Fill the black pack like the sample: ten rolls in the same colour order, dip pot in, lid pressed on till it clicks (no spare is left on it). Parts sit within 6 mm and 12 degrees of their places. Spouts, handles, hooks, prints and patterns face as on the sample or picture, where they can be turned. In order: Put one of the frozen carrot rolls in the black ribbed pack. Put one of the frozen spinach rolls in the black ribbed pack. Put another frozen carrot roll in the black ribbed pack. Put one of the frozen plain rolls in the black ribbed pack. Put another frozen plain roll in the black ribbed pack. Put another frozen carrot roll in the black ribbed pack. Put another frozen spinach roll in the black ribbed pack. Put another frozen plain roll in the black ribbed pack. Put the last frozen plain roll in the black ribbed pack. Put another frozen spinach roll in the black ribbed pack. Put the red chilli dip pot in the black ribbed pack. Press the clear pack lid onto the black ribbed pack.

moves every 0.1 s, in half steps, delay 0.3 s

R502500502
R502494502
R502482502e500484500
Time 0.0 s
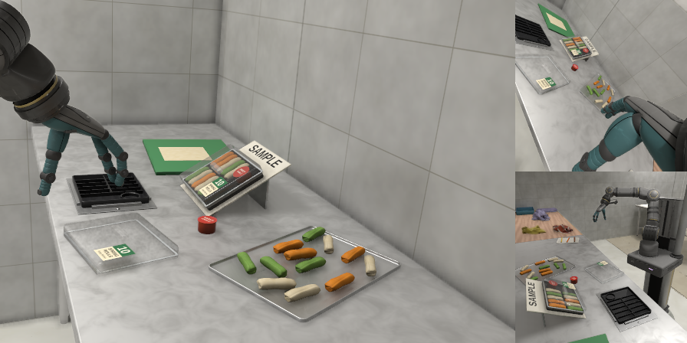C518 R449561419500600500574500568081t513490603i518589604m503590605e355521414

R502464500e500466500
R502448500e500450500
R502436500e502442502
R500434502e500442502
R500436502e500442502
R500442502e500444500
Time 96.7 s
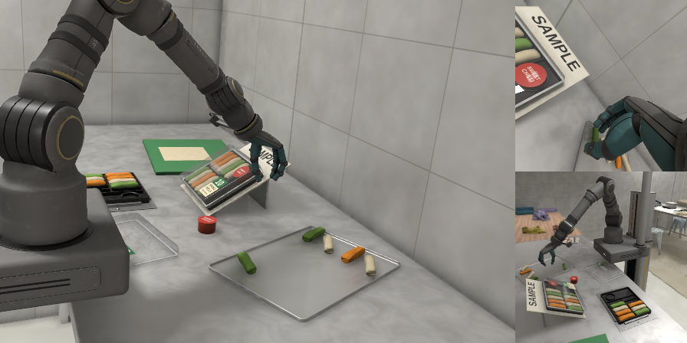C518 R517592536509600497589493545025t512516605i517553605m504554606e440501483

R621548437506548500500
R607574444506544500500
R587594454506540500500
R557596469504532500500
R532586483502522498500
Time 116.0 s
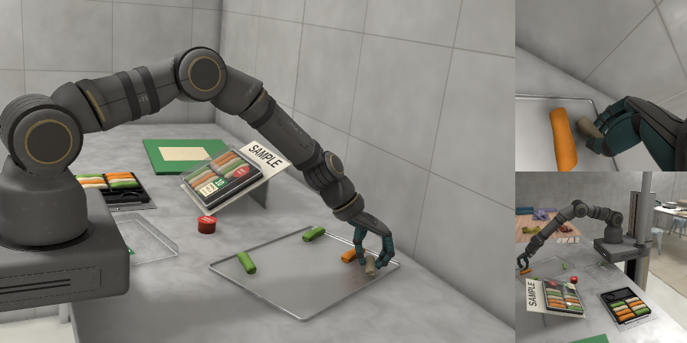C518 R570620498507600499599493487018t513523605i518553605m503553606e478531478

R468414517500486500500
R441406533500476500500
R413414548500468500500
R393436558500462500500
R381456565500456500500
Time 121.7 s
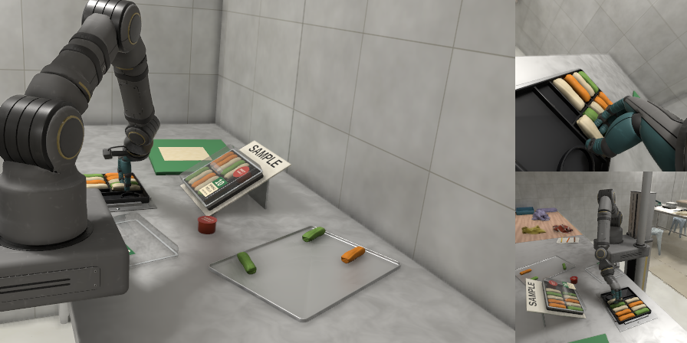C518 R427618576496600508459491591020t512521605i518554605m503552605e439515498

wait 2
Rm500500501
Rm500500501
R504488496t500498500m500500499
R506468492m500501500
R523450474500506500500
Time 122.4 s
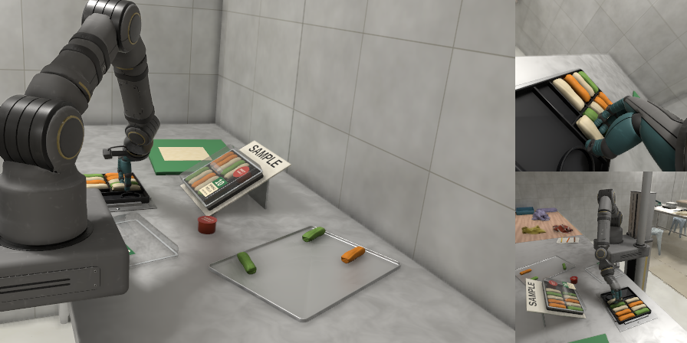C518 R427618576496600508459491591021t512520605i518554605m503553606e439515498

R547442447500518498500t499498500i500499500m500501500
R572450421502530496500
R586462404502540494500e493436430
R588478400500546492500i500499500e479446440
R584488402500550492500
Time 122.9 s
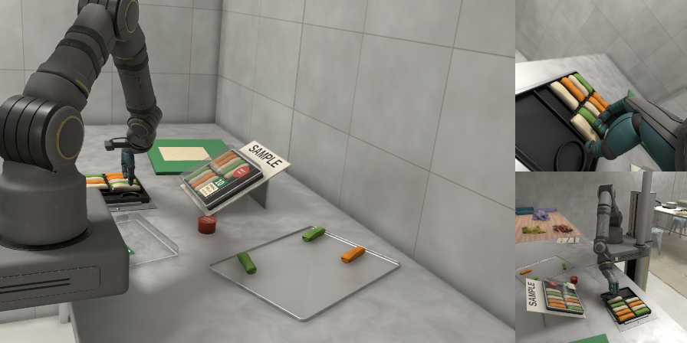C518 R431611571497600508464491593024t512517605i518554605m503553605e438509494

R580494408500552492500
R578496412500552492500
R574498418500550492500
R572498421498550492500
R570500423498550492500
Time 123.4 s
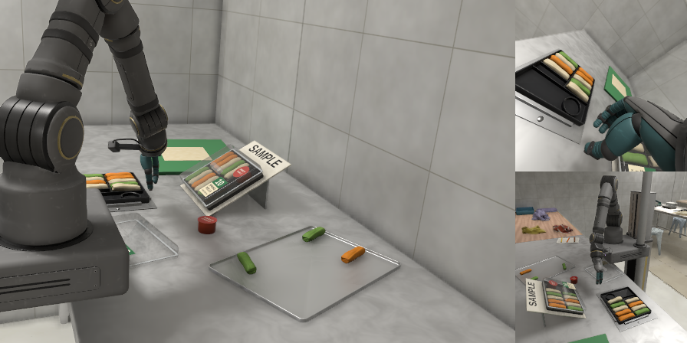C518 R450607551506599509498491600024t511517605i518553605m503554605e434497480

R570498425496552492500
R568498425496552492500
R568498427496552492500
R568500427496552492500
R568500427496552492500
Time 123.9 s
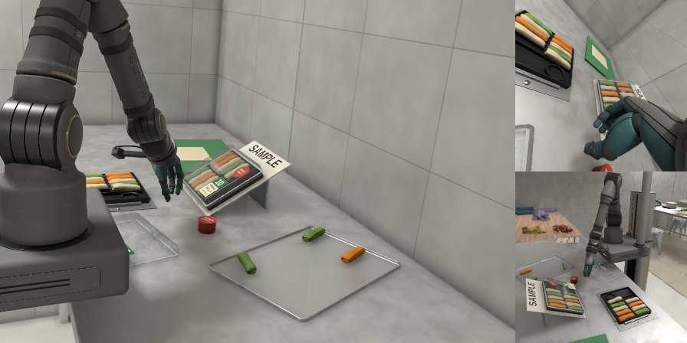C518 R464607536514599504532491594024t511517605i518553605m503554605e428495476

R570500425496550494500e470506511
R570500425496550494500e472510517
R572500423494550494500e474514521
R574500422494552494500
R578502418492552494500
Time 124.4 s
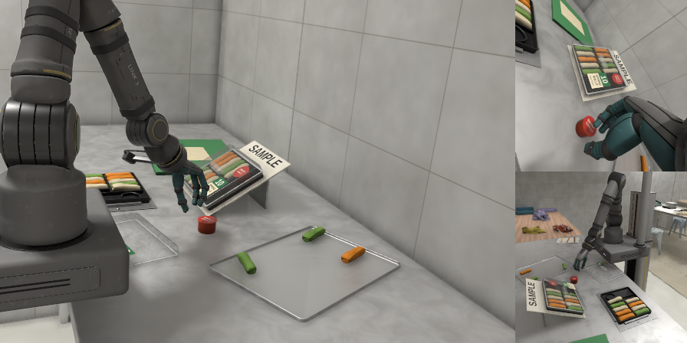C518 R477607522518598497559492580024t511517605i518553605m503554605e424495476

R584504412492552494500
R588512408492550494500
R592518404494548496500
R582530412494540496500
R566538429496532498500
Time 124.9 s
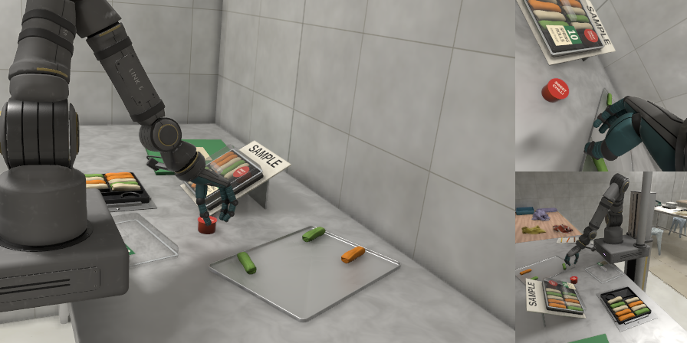C518 R492607506519597486583492555024t511517605i518553605m503554605e421498481

R543538453496520498500
R523526474
hold
R502502496500502500500
hold
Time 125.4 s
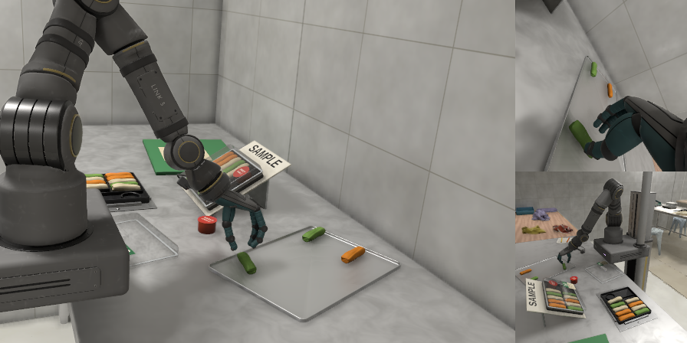C518 R506613491517596479594491534024t511517605i518553605m503554605e429504490

hold
R502504500t501503500i500507501m500506500
R504510500t501502500m500507500
R504518500
R504524500500498500500
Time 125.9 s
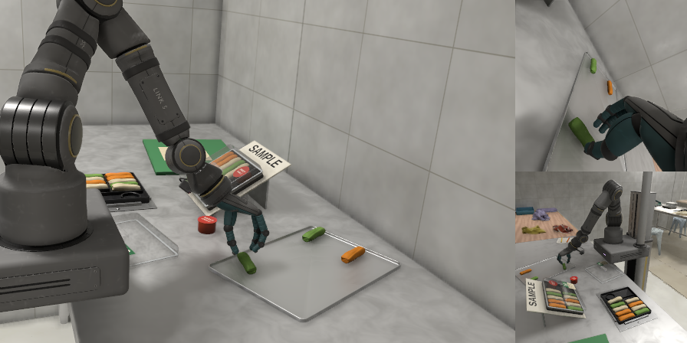C518 R506614491516596478594491532024t511517605i518553605m503554605e431506491

R502528498
R502528498
R500520498
hold
hold
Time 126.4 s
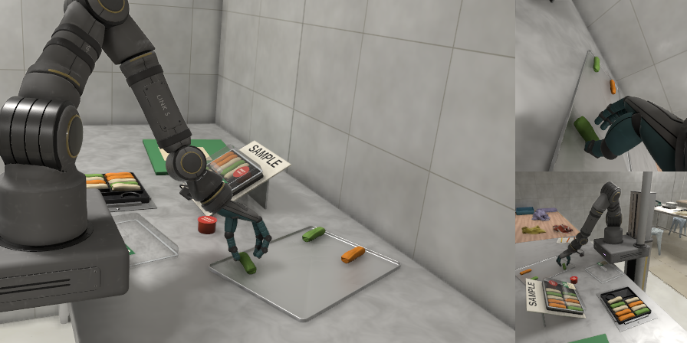C518 R507618491517596478594491533029t512518605i518560606m503560605e433508493

hold
Rt501506500i500496500m500497500
Rt501508500i500494500m500495500
Ri500494499
Rt500506499i500493499m500495500
Rt500501499i500499499m500495500
